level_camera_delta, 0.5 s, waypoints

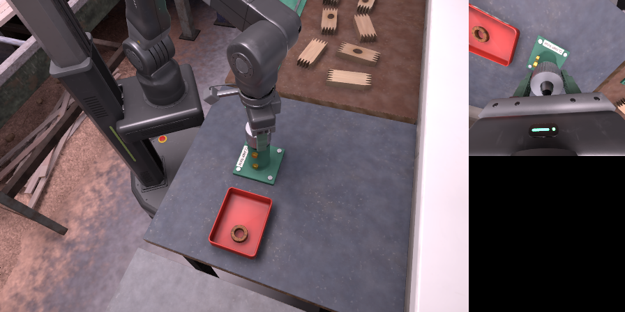R 6 546 395, 0 100 0, -19 0 98, 58. Camera 674, -7 85 53, 100 9 0

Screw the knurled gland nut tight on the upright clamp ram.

R502500500500622500489
